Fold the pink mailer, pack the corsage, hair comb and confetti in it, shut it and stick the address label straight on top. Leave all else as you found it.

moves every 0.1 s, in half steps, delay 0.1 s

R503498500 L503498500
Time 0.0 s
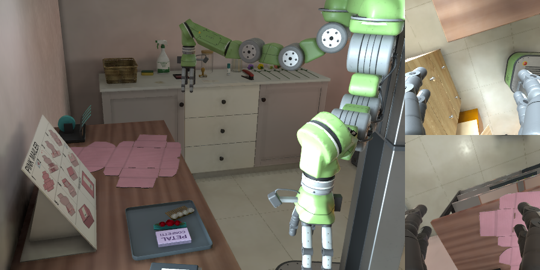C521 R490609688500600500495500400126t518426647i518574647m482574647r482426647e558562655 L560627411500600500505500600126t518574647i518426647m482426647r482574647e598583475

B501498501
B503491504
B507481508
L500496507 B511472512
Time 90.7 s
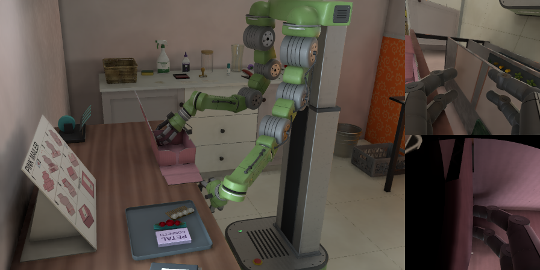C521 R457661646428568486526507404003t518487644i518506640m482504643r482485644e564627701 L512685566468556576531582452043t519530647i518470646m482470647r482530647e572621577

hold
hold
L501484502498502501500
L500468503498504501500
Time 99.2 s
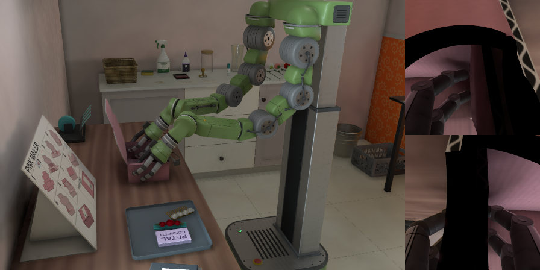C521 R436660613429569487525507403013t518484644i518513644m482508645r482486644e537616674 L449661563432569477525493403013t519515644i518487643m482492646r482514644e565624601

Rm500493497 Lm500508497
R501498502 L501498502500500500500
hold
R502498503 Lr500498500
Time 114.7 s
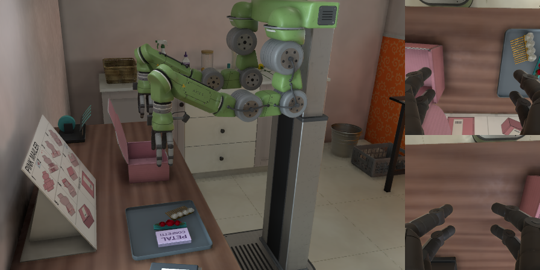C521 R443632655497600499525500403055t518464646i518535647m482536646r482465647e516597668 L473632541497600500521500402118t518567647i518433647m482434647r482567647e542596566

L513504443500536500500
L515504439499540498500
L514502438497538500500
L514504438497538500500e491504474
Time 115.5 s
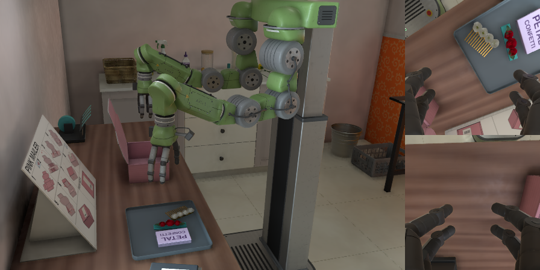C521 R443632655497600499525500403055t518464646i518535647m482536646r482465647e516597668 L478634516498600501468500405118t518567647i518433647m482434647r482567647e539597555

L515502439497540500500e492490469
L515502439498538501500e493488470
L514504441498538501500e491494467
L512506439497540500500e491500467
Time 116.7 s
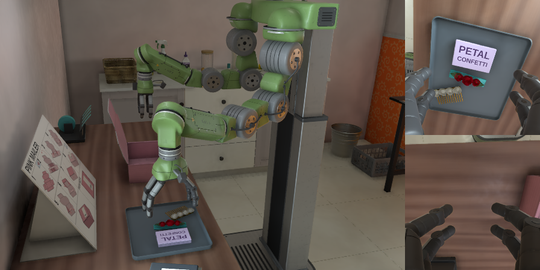C521 R443632655497600500525500403055t518464646i518535647m482536646r482465647e516597668 L484647481500600501407500463118t518567647i518433647m482434647r482567647e535602536

L506530481498524501500
L504514492
L502502499497504500500
hold
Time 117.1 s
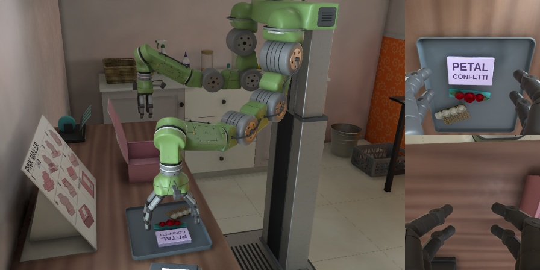C521 R443632654497600500525500403055t518464646i518535647m482536646r482465647e516597668 L485652477500600501403500476118t518567647i518433647m482434647r482567647e535604535

hold
L502498503
hold
L502502503
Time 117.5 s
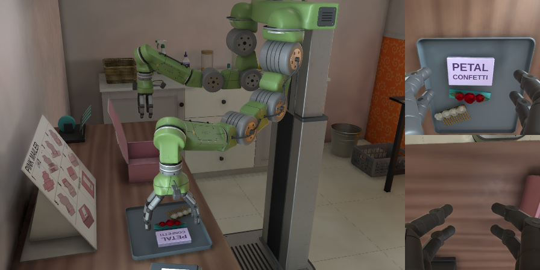C521 R443632654497600500525500403055t518464646i518535647m482536646r482465647e516597668 L485653477500600500403500477118t518567647i518433647m482434647r482567647e535605535

L502510503
L504520502
L506530501501500502500
L506534501
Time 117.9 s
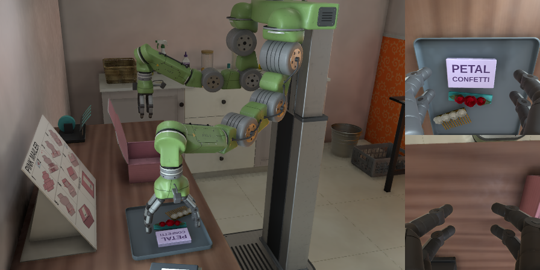C521 R443632655497600500525500403055t518464646i518535647m482536646r482465647e516597668 L486657477500600500403500477118t518567647i518433647m482434647r482567647e536607535

L505536504
L504532502
L502526503
L501514502
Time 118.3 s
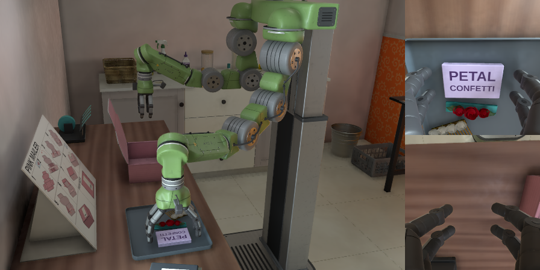C521 R443632654497600500525500403055t518464646i518535647m482536646r482465647e516597668 L486663478500600501403500477118t518567647i518433647m482434647r482567647e536609536

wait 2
L501498502
Lt500494500i500505500m500504500r500496500
hold
Lr500496500
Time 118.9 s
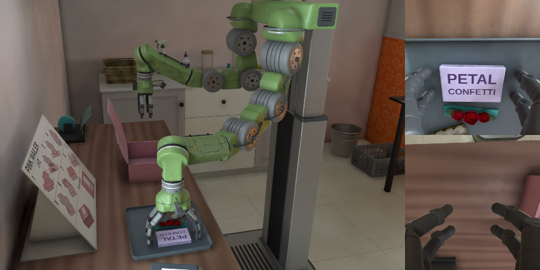C521 R443632654497600500525500403055t518464646i518535647m482536646r482465647e516597668 L486665477499600500403500477117t518566647i518433647m482434647r482567647e537610536

Lt500498500i500504500m500503500r500496500
L502498503i500504500m500503500r500496500
Lt500499500i500504500r500496500
Lt500498500i500504500m500503500r500496500
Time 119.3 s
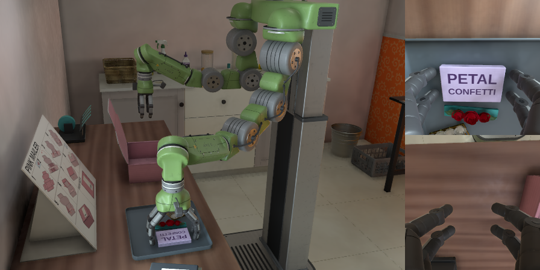C521 R443632654497600500525500403055t518464646i518535647m482536646r482465647e516597668 L486665478499600500403500477102t518560647i518442647m482440647r482559647e537610536

Lt500497500i500504500m500503500r500496500
Lt500497500i500504500m500503500r500496500
Lt500497500i500505500m500503500r500496500
Lt500497500i500505500m500503500r500496500
Lt500497500i500505500m500503500r500496500
Lt500497500i500505500m500504500r500495500
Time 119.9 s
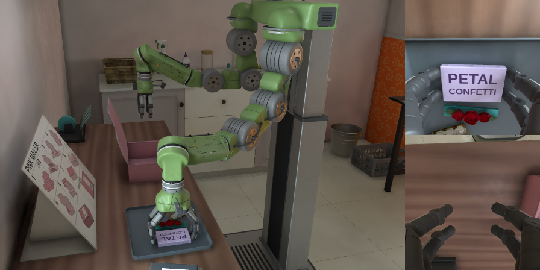C521 R443632654497600500525500403055t518464646i518535647m482536646r482465647e516597668 L486665478499600500403500477092t518555647i518447647m482445647r482554647e537610536

Lt500497500i500499500r500501500
Lt500496500i500499500m500504500r500501500
Lt500501500m500504500
Lt500499500i500505500m500503500r500495500
Lt500494500i500511500m500508500r500489500
hold
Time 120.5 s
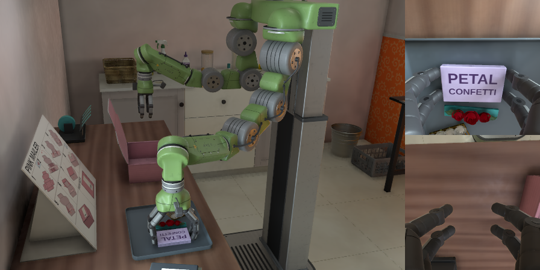C521 R443632654497600500525500403055t518464646i518535647m482536646r482465647e516597668 L486665478499600500403500477089t518553646i518448646m482448647r482553646e537610536

Lr500491501
hold
hold
hold
hold
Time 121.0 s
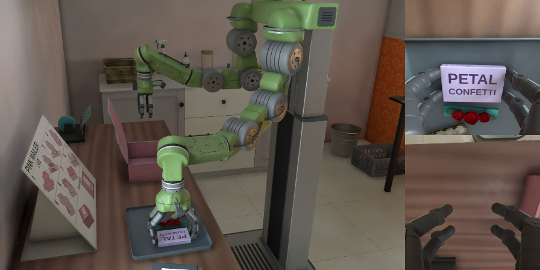C521 R443632654497600500525500403055t518464646i518535647m482536646r482465647e516597668 L486665478499600500403500477088t518553646i518448646m482448647r482552647e537610536

L501496502
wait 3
L501472502
L500444503500498500500
L498416511500490500500
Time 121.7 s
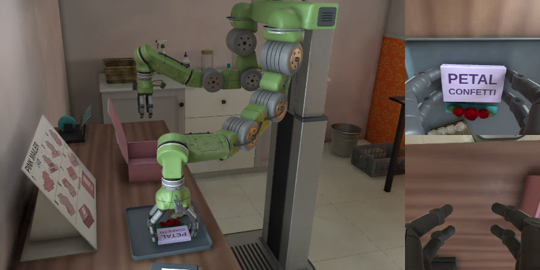C521 R443632654497600500525500403055t518464646i518535647m482536646r482465647e516597668 L486659477499600500403499476088t518553646i518448646m482448647r482552647e536608536

L495402524500480500500
L492400536500472500500
L487410549502466499500
L481436566503464500500
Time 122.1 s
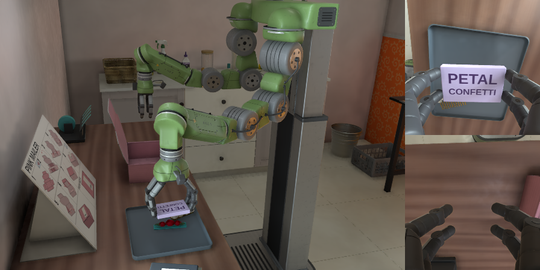C521 R443632654497600500525500403055t518464646i518535647m482536646r482465647e516597668 L484640484499600500409499458088t518553646i518448646m482448647r482552647e536599539

L476460582503462500500
Re497502500 L472484594503462500500e506472552
L469498604502462499500
L469506610503462500500
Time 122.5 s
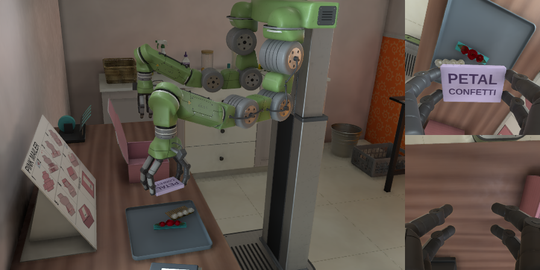C521 R443632655497600500525501403055t518464646i518535647m482536646r482465647e516597668 L478635503498600500424498435088t518553646i518448646m482448647r482552647e537593549

L469508610503462500500
L469506607503462500500
L472508607503464500500e503508545
L475508608501464502500e503514542
